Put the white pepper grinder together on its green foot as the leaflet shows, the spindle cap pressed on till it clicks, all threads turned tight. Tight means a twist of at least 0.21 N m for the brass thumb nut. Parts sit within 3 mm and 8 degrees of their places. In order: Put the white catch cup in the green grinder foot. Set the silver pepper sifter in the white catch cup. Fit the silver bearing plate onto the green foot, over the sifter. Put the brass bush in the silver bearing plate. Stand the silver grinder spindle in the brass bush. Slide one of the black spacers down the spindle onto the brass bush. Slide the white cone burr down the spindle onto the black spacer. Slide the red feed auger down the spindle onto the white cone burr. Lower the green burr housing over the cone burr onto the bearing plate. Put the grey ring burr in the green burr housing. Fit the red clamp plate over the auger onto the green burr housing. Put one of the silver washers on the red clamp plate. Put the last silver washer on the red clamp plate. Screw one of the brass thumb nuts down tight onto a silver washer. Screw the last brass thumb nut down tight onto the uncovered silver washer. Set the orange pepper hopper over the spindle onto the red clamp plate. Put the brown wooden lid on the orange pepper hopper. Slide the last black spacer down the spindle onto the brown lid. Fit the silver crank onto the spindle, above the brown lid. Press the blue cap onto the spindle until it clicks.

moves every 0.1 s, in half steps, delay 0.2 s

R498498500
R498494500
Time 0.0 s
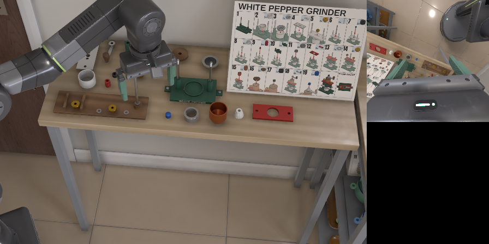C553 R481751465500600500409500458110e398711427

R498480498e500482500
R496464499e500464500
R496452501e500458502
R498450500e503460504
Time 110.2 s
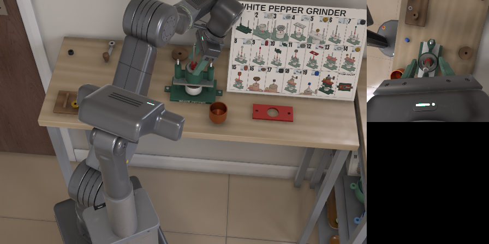C553 R510813542460591493482499598058e482712483

R556466481502506490514
R575478476502508488500
R587492472502508488500
R593500472500508488500
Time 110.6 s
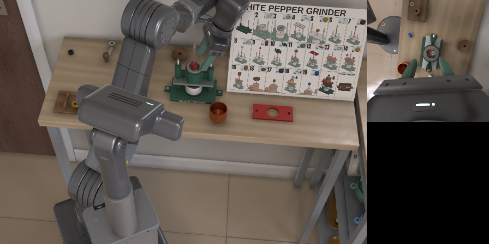C553 R518805540466594496486500599058e483709479

R595504471500508488500
R590514470502508486500
R585524471502508486500
R579540474500508486500
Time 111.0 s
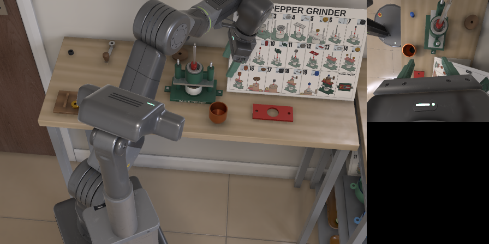C553 R538804534474597498492500600072e490711477

R577554476500508486500
R574560479500508486500
R573562477500508486500
R573564477502508486500
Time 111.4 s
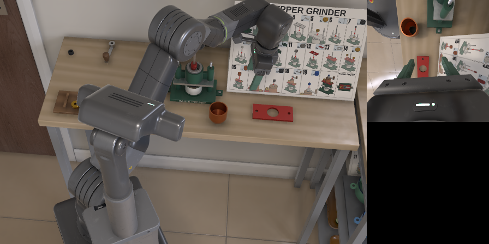C553 R555811528483599500498500600072e499715477

R571562477502508486500
R564558480500506488500
R552554484498506490500
R537542488499504492500
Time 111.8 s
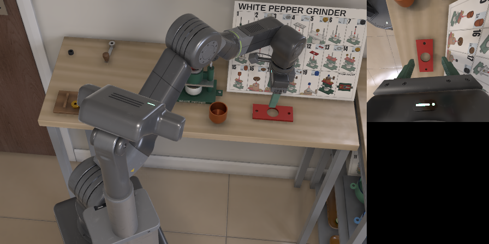C553 R572826523493600501504500600072e508723479

R523528492501502494500
R509514495
hold
hold
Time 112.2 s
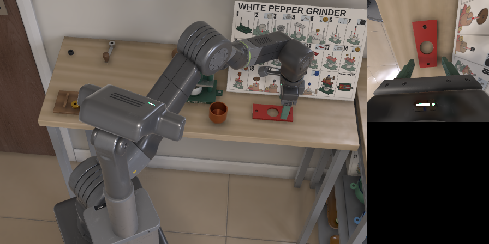C553 R582836520499600500508500600072e514730480

R500498500
R500500500
R500504500
R498510500
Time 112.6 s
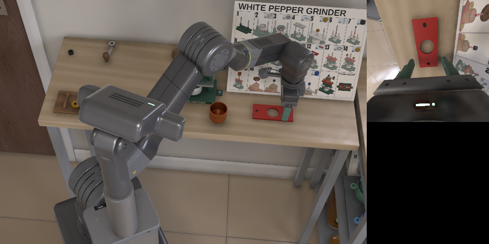C553 R583838519500600500508500600072e515730480

R498520500500502498500
R500526498
R500522498
R500514500
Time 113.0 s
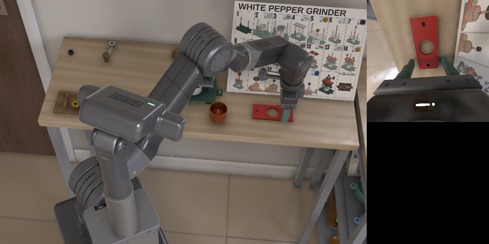C553 R583841520500600500509500600072e515731481

R498506500
hold
hold
R498498498500500500460
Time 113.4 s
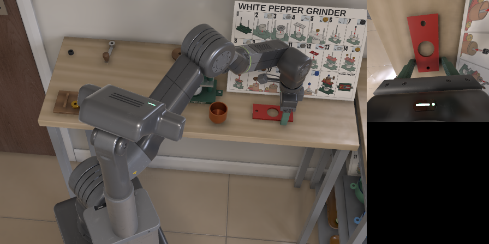C553 R584844520501600500509500600072e516733482

R498500498500500500460
R498500498500500500460
hold
R500500500500500500460
R500500500500500500490
R498500500502500500490
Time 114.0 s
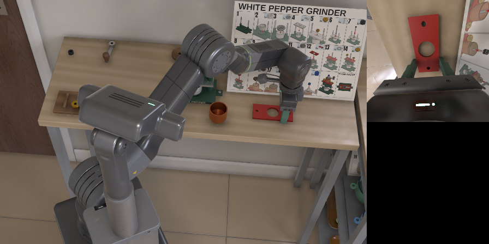C553 R583844519500600500509500600058e516733482

R498500498500500500490
hold
hold
hold
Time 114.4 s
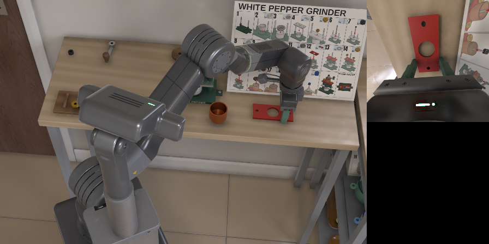C553 R584844520500600499509501600057e516733482

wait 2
R498492500
R496480501
R490458502
R479438505
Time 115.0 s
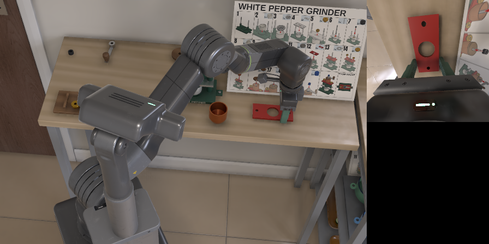C553 R583844520500600499509501600057e516733482

R467420509
R457412513
R450410514
R446408516
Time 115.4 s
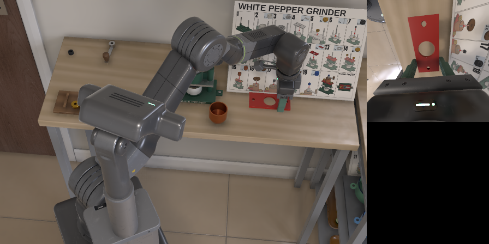C553 R579831521501600500509500600057e510726479

R446408516
R446410516
R446410516
R446410516
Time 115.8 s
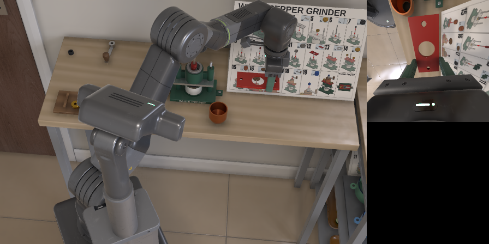C553 R567809525501600499509501600057e499714475

R444416517
R438426518
R426444521
R419462525
